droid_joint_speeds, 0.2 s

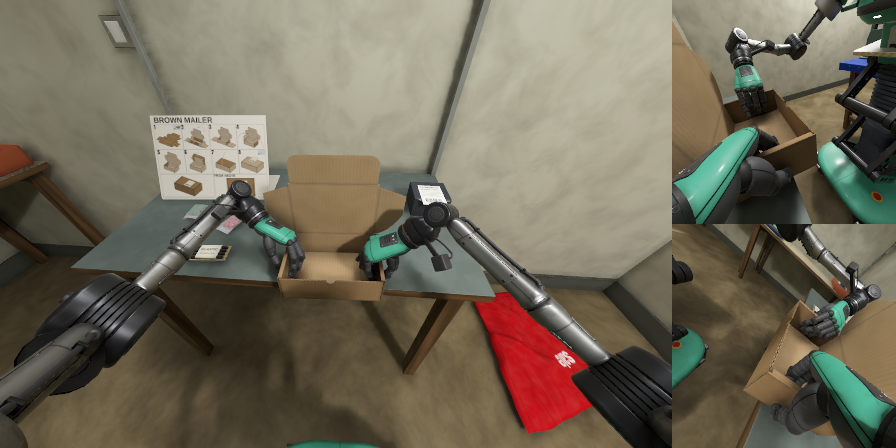R joints 45 31 -39 93 77 -79 -52, 485 -76 829, 0 3 -100, 3 100 3, 6, tips 15 29 124, 21 49 123, 4 50 124, -13 50 122, -28 91 109. L joints 59 23 -38 52 92 -106 -66, 490 156 834, -47 -8 -88, 6 99 -12, 6, tips 16 -46 123, 20 -67 125, 4 -68 125, -12 -65 121, -27 -68 109. Torso joints 239. Base. Camera 145 4 1299, 75 4 -66, 4 -100 -1

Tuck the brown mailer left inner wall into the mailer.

[0.05, -0.02, 0.02, -0.14, -0.01, 0.02, -0.02, 1.00, 0.000, 0.000, 0.000, 0.000, 0.000, 0.000, 0.000, 0.000, 0.000, 0.000, 0.000, 0.000, 0.000, 0.000, 0.000, 0.30, -0.26, -0.11, -0.60, -0.12, -0.04, -0.28, 1.00, 0.000, 0.000, 0.000, 0.000, 0.000, 0.000, 0.000, 0.000, 0.000, 0.000, 0.000, 0.000, 0.000, 0.000, 0.000, 0.000, 0.000, 0.000, 0.00]
